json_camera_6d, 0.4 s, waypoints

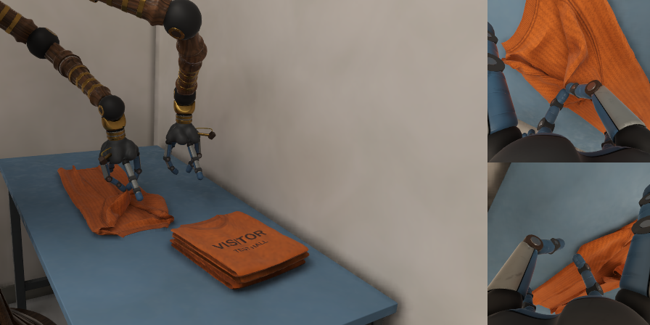R -231 24 1787, -7 95 29, -84 10 -53, 30, tips 0 -25 179, 146 0 158, 0 25 179, -146 0 158. L -409 85 1637, 5 92 38, -84 25 -48, 0, tips 0 5 176, 146 0 157, 0 -12 176, -147 0 157. Base. Camera 1489, 7 -95 -30
{"right": {"position": [-0.231, 0.024, 1.787], "rotation": [0.534, 0.287, -0.795, -0.842, 0.100, -0.530], "gripper": 0.030, "thumb": [0.000, -0.025, 0.179], "index": [0.146, 0.000, 0.158], "middle": [0.000, 0.025, 0.179], "ring": [-0.146, 0.000, 0.158]}, "left": {"position": [-0.409, 0.085, 1.637], "rotation": [0.541, 0.292, -0.789, -0.839, 0.247, -0.484], "gripper": 0.000, "thumb": [0.000, 0.005, 0.176], "index": [0.146, 0.000, 0.157], "middle": [0.000, -0.012, 0.176], "ring": [-0.147, 0.000, 0.157]}, "base": [0.000, 0.000, 0.000]}

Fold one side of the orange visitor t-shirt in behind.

{"right": {"position": [-0.231, 0.024, 1.788], "rotation": [0.534, 0.287, -0.795, -0.842, 0.100, -0.530], "gripper": 0.030, "thumb": [0.000, -0.025, 0.179], "index": [0.146, 0.000, 0.158], "middle": [0.000, 0.025, 0.179], "ring": [-0.146, 0.000, 0.158]}, "left": {"position": [-0.375, 0.104, 1.637], "rotation": [0.540, 0.289, -0.790, -0.834, 0.311, -0.456], "gripper": 0.000, "thumb": [0.000, -0.007, 0.167], "index": [0.146, 0.000, 0.157], "middle": [0.000, 0.002, 0.168], "ring": [-0.146, 0.000, 0.157]}, "base": [0.000, 0.000, 0.000]}
